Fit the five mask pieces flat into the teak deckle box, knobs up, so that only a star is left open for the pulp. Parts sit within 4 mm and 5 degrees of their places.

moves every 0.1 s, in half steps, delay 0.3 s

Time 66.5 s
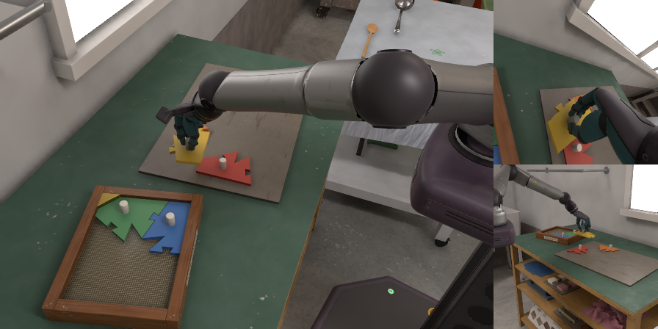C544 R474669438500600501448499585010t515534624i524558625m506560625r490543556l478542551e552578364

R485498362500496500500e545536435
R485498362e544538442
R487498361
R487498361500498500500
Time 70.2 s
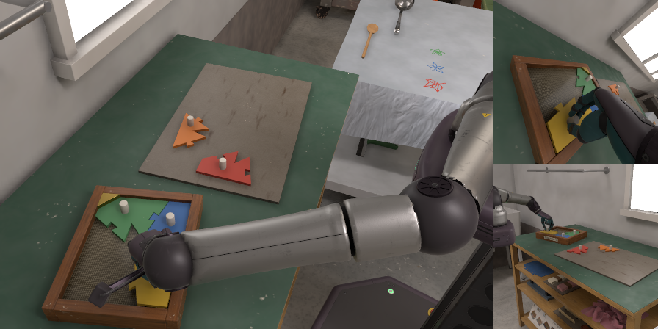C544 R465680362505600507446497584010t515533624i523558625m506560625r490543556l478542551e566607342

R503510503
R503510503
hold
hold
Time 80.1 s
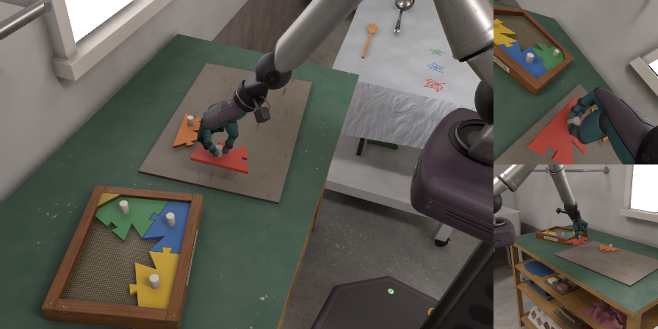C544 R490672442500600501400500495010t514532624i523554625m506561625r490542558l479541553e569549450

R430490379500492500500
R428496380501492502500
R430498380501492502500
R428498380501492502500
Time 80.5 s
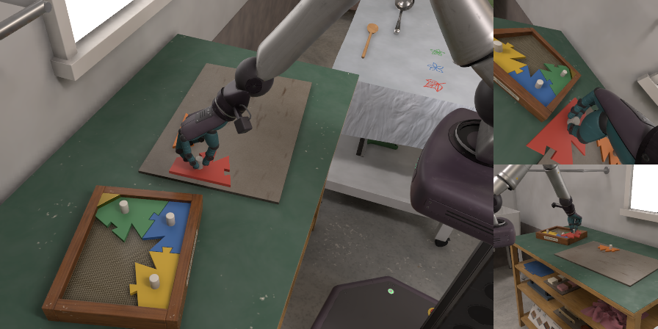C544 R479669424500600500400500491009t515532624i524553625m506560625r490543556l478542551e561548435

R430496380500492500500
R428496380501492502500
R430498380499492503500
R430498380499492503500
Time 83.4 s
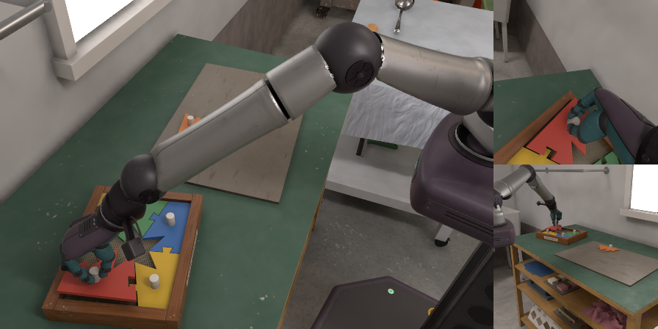C544 R440676360500600500403500477009t514532624i524553626m506560625r490543556l478542551e540580391

R502510499
R502510499503498497500
R501510497
R499508496
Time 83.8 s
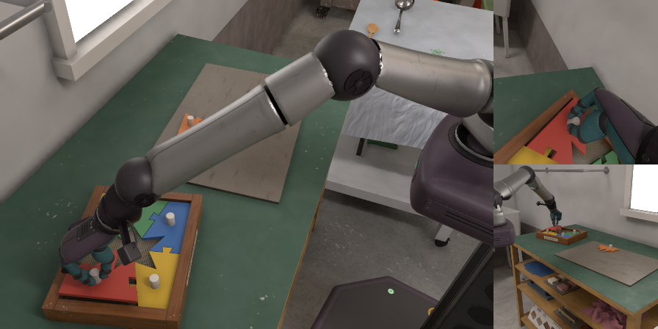C544 R440677360503600504403504477009t514532624i524553626m506560625r490543556l478542551e540583389

R496506495
R499506496
R502510499
R503510501
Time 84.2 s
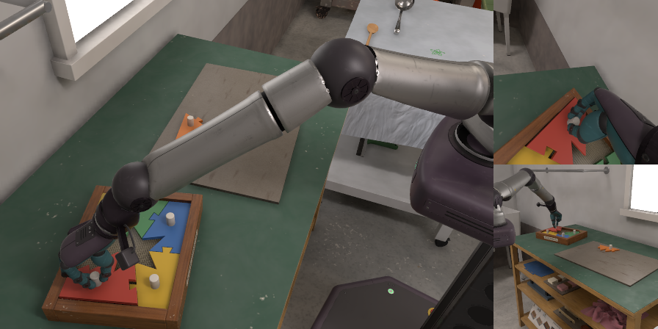C544 R439679359504600504403505476009t514532624i524553626m506560625r490543556l478542551e539585389

R503510501t502509498i499497499
R504508501
R504506501
hold
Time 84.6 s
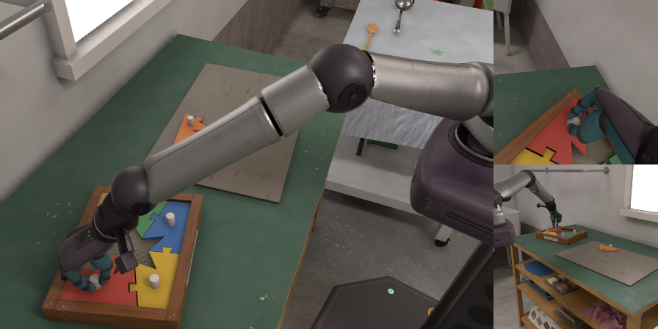C544 R439681359504600504403505476009t514532625i524553626m506560625r490543556l478542551e539587389

hold
hold
R503500501t501504499i500498499m500498499
Rt500499500i500499500m500499500
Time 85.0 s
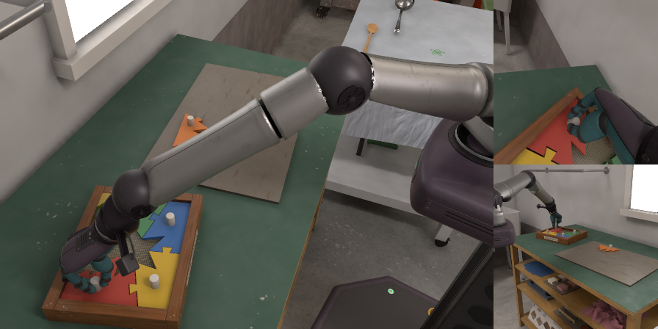C544 R439682359504600504403505476010t515531625i524553626m506560625r490543556l478542551e539588389

Rt500498500i500502500m500502500
Rt500496500i500505500m500504500
Rt500495500i500513500m500507500r500499502l500499501
Rt500497499i500513499r500498504l501498505
Rt501500500i500507500m500501501r500499503l500499503
Rt501502500m500499500r500499507l501498504
R504490501t500499500i500502500m500501500l501498503
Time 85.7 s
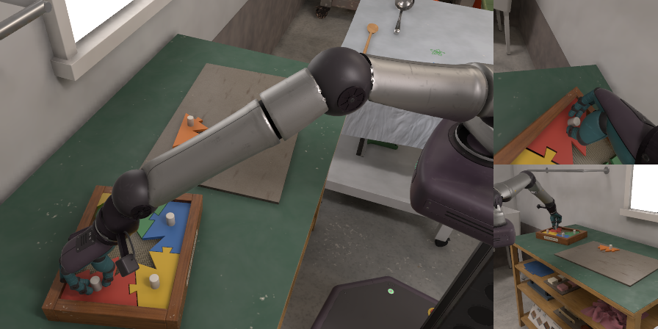C544 R439683359504600504403505476023t514527625i524563626m506566625r490542558l478541553e539588389

R504482501t500498500
R503468503r500500502l500500502
R504456505m500501500
R505450517l500500501
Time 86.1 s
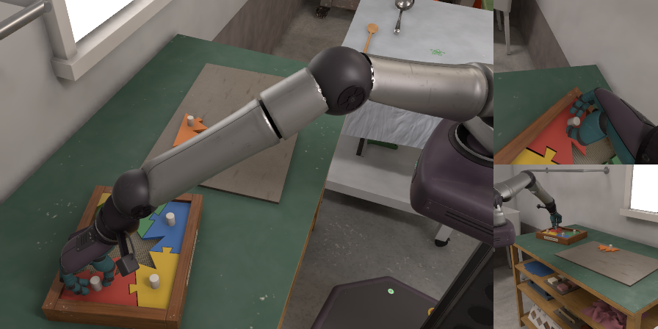C544 R439682359504600504403505476025t515527624i524567625m506567625r490540565l479539557e539587389

R513456534l500500501
R516466558
R522480581498502501500
R526488603
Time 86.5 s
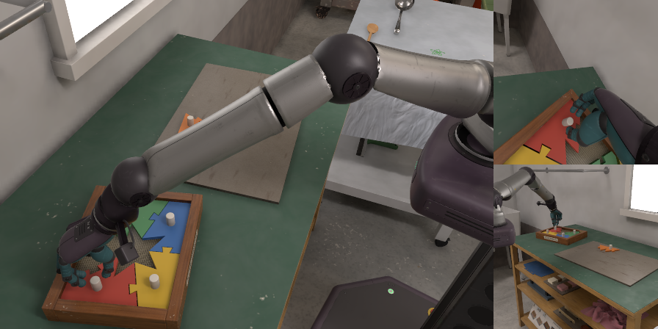C544 R440675362504600504403505476027t515526624i524568625m506568625r490540566l478539559e540581391

R531494618
R534496628498500501500
R536498631
R536498633
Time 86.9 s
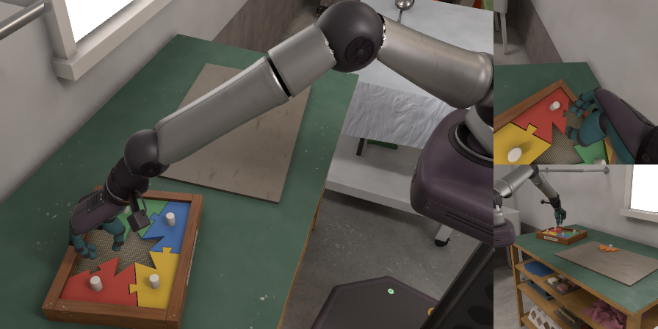C544 R443673377503600504403504477027t515526624i524568625m506568625r490541566l478539559e541573401

R536498631499500503500
R536498631
R534498634
R534498634498500501500
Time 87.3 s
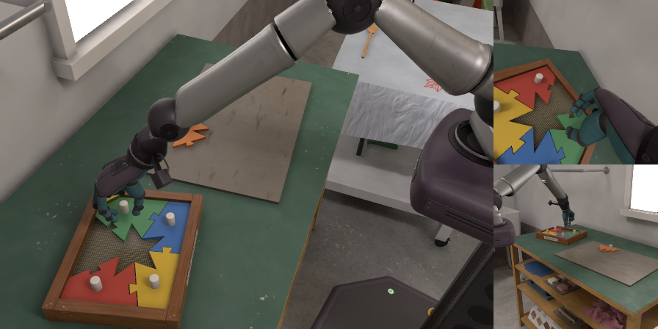C544 R449673399503600503403503477027t515526624i524568625m506568625r490541566l478539559e544567418

R534498634
R536500633498500501500
R536498633
R536498633
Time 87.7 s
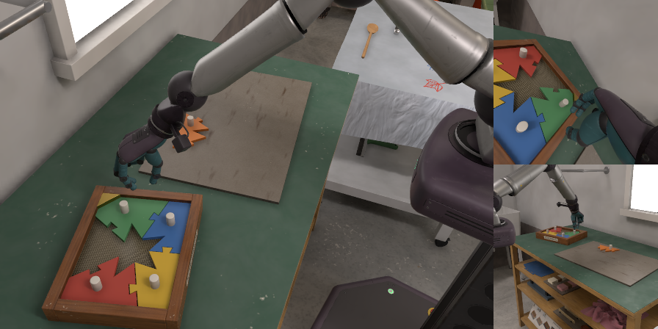C544 R454673421502600502403503477027t515526624i524568625m506568625r490541566l478539559e549566436

R534498632498500501500
R534498632
R534500634499500503500
R534498634499500503500
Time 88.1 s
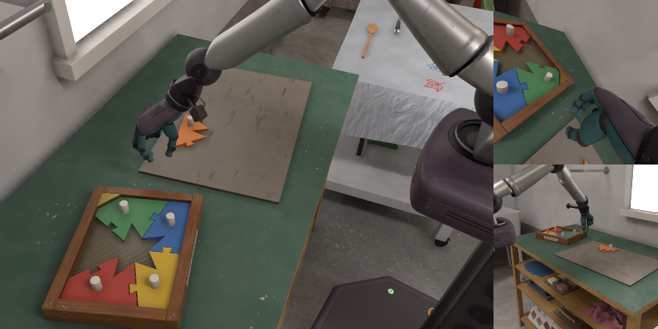C544 R459673443502600502403502477027t515526624i524568625m506568625r490540566l478539559e556568453

R536498633
R534500628498500501500
R532500620
R528504607499500503500
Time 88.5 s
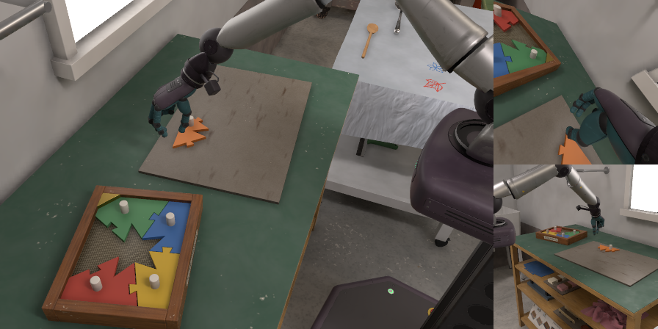C544 R465673466501600501403501477027t515526624i524568625m506568625r490540566l478539559e564573467

R524510589
R520520569
R515532548
R510540530
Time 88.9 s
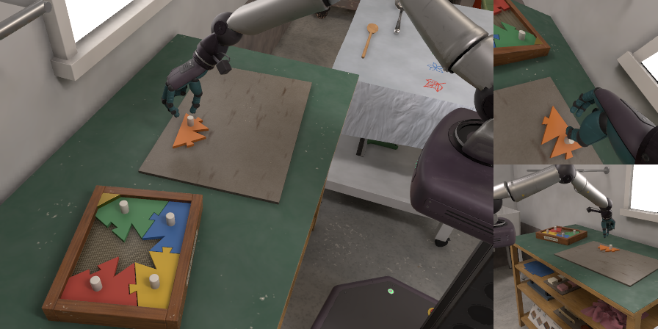C544 R469674484500600500403500477027t515526624i524568625m506568625r490540566l478539559e571579475

R506542519
R503534510
R503522503
R502512499
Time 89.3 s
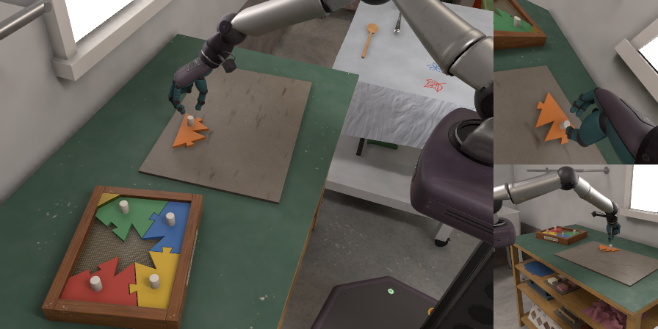C544 R471680491500600500403500477027t515526624i524568625m506568625r490541566l478539559e572585478

hold
hold
hold
hold
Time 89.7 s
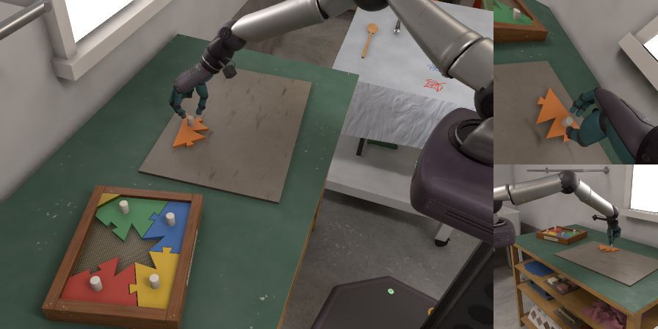C544 R471683492500600500403500477027t515526624i524568625m506568625r490541566l478539559e571588479

hold
hold
R501498497
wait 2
R501508497
R501516497
R501524497
R501526497t500501500
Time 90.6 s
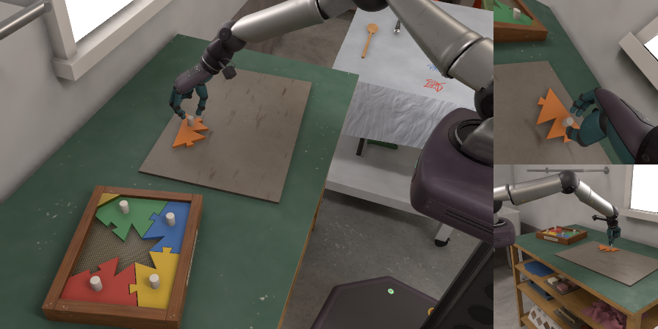C544 R471683491500600500403500477027t515526624i524568625m506568625r490540566l478539559e571588479

R502522499t500506499i500498500m500498499r500500499l501500499
R502514499t500501500i500501500m500499500r500500501l501500500
R502508499t500504499i500498500m500498500r500500499
Rt500499500i500499500r500500501
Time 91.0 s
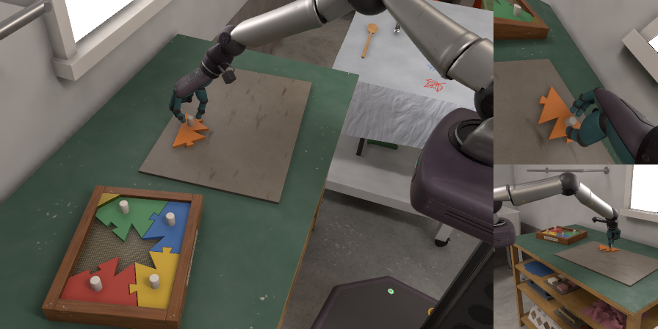C544 R471687491500600500403500477026t515526624i524568625m506568625r490541566l478539559e570591479

hold
Rt500503500i500496500m500495500
Ri500496500
Ri500496500m500495500
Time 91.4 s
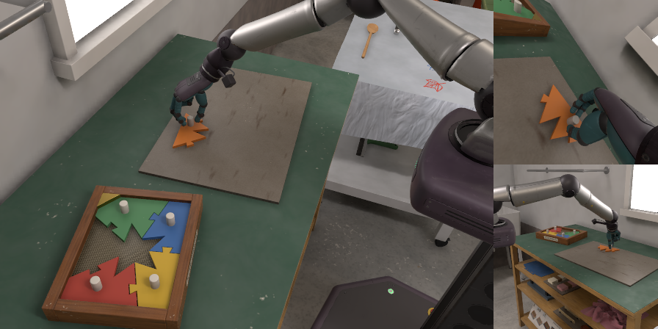C544 R471689491500600500403500477022t515529624i524566625m506566625r490540566l479539559e570592479

Rt500503500i500495500m500495500
Rt500498500m500495500
Ri500495500m500501500
Ri500495500m500501499
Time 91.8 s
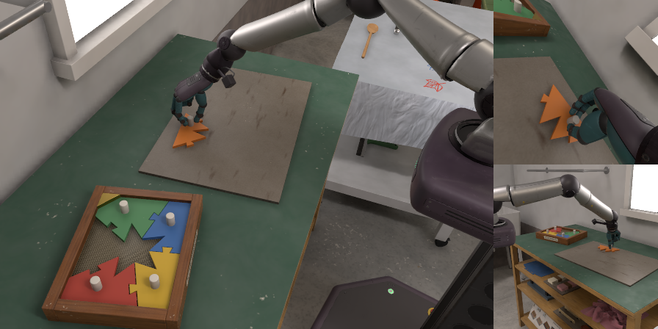C544 R471689491500600500403500477015t515532624i524562625m506561625r490540566l479539559e570592479

Ri500495500
Ri500494500
Rt500504499i499499499m500498499r500500499
Rt500505499r500500497l500501498
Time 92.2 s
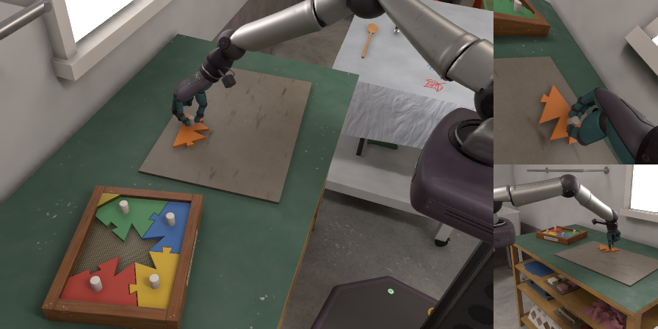C544 R471689491500600500403500477014t515529624i524556626m506560625r490540566l479539559e570592479

Rt501506499i499500499m500497500
Rr500500497l500500497
Ri500498499r500500497l500500498
Rt500505499i500497499m500497499l500501498
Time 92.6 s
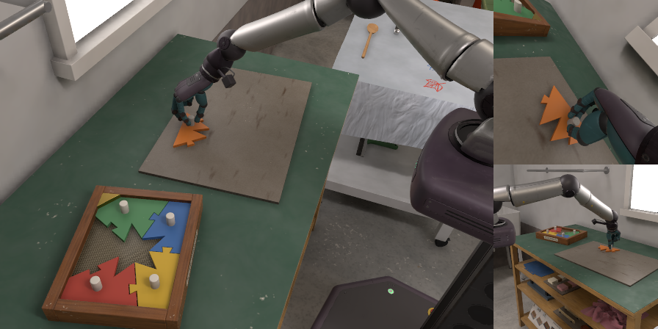C544 R471689491500600500403500477011t515531624i523555625m506560625r490541564l479539558e570592479

R502498499r500501497l501501498
hold
R502492499i499499500m500497499r500501498l500500498
R502480499
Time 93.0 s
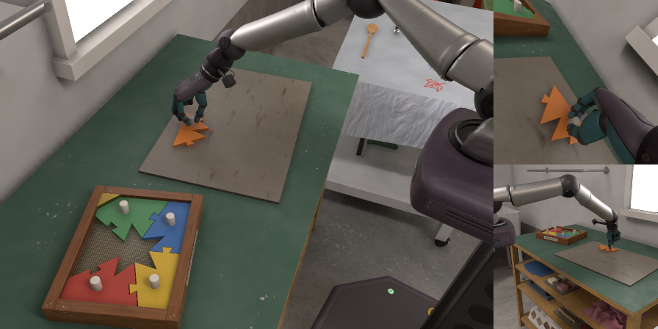C544 R471689491500600500403500477010t515531624i524554625m506559625r490541561l478540555e570592479

R501462497
R501442496
R497428484
R492422467t500506499i500497499m499496498r500500499
R482428445m499495498r500501499l501501499
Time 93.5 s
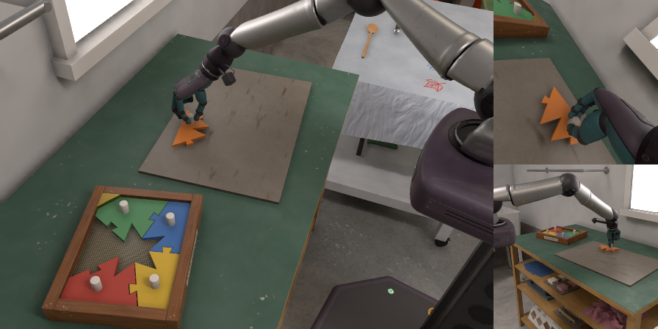C544 R471685491500600500403500477010t515531624i523555625m507559625r490542559l478540553e571588479

R476440424499498498500t501507499r500501498e484454469
R468456405t500507498m500495498l500501499e475462462
R461470391t500509498i499497499m500494498r500501498l500501499e464468453
R458484381500498500500e455474445
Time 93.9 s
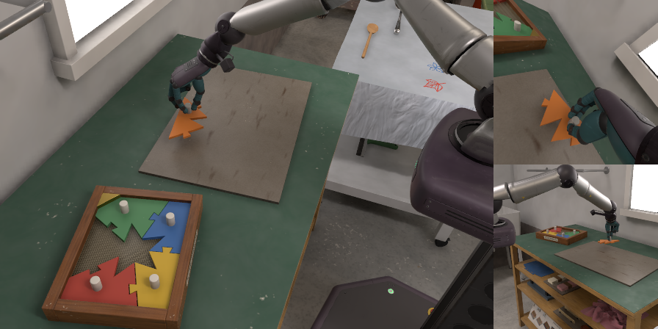C544 R469673485500600500403500477010t515532624i524554625m506559625r490542558l479541553e570578475

R458492375498496501500e451480440
R458496375e448484435
R458498375e449488432
R459498377500498500500
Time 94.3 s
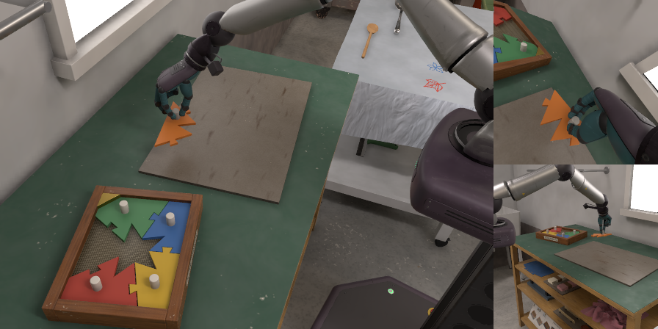C544 R462669467500600500403500476009t515532624i523554625m506559625r490543556l478542551e564573466

R459498377
R457496377501496502500
R457496377
R458496375501496502500
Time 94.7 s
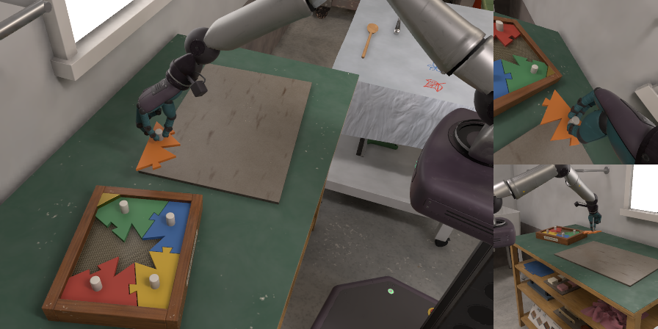C544 R455669446501600499403500474009t515532624i523554625m506559625r490543556l478542551e555571455

R459498377
R458498375500498500500
R459498377500498500500
R460498381
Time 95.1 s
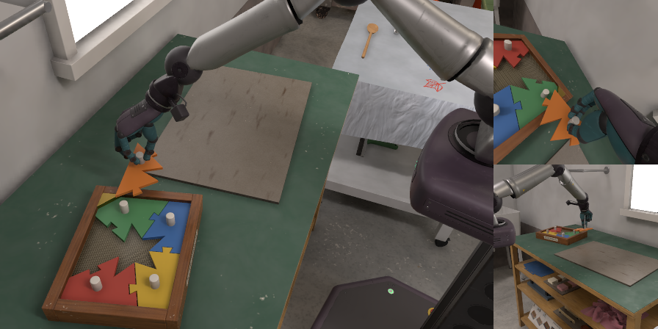C544 R447669425500600500404500472009t515532624i523554625m506559625r490543556l478542551e548572441

R463498390500496500500t499508498m500493497
R469500403
R474504418
R481512435
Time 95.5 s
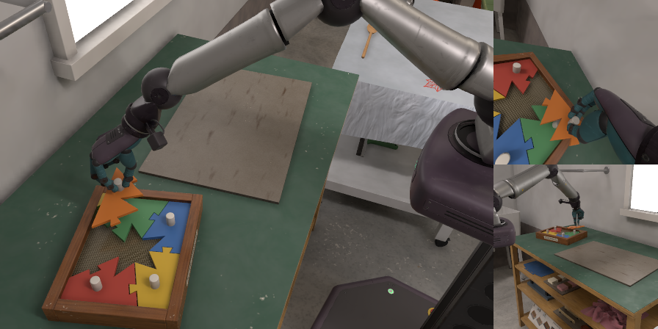C544 R439669405501600500404500471009t515532624i523554625m506559625r490543556l478542551e541576426

R485520454
R493524471
R497526484i500498500
R500520494
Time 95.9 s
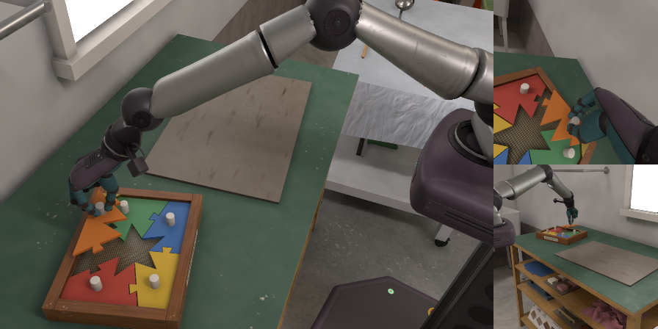C544 R435671391501600500405501470009t515532625i523554625m506559625r490543556l478542551e538581417

R501514497
R502506499
hold
hold
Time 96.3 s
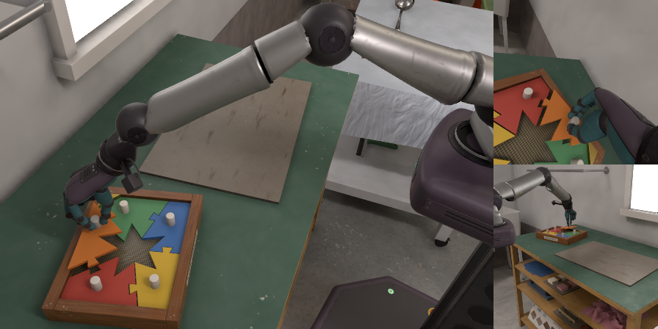C544 R433675388501600500405501470009t515532625i524553626m506559625r490543556l478542551e537585416

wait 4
R505496503
hold
hold
hold
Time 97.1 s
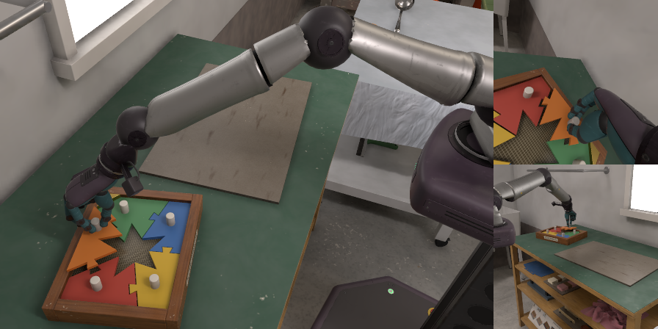C544 R433676388501600500405500470009t515532625i524553626m506559625r490543556l478542551e537585416

hold
R502500499496498499500
R503504501487494500500
R503508501483492499500
R502510506483492499500
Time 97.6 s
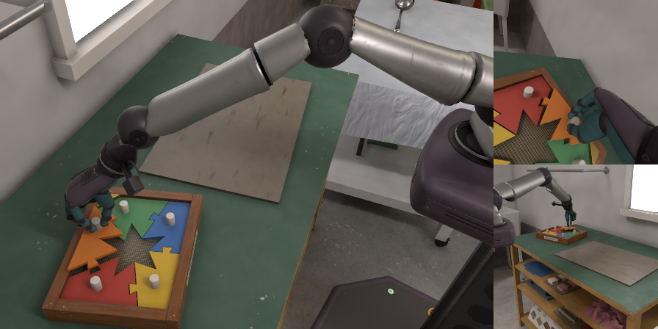C544 R434676389501600500405500470009t515532625i524553626m506559625r490543556l478542551e537585416

R503510503485494499500
R503510501
R501508502
R498508501
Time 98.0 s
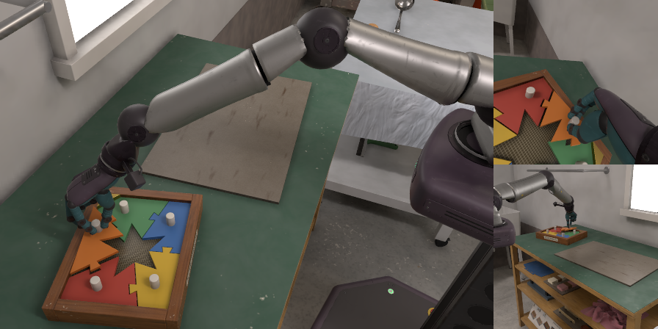C544 R433677388502600491406498466009t515532625i524553626m506559625r490543556l478542551e537590422

R498508501
R500508500
R500508500
R502510499
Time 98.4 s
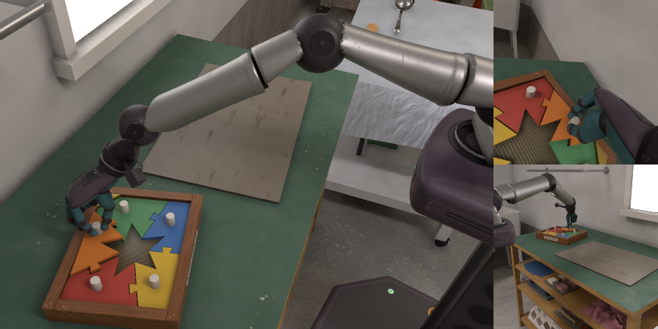C544 R433679389502599488406498465009t515532625i524553626m506559625r490543556l478542551e536593423

R503510501
R504510501
R504506501
hold
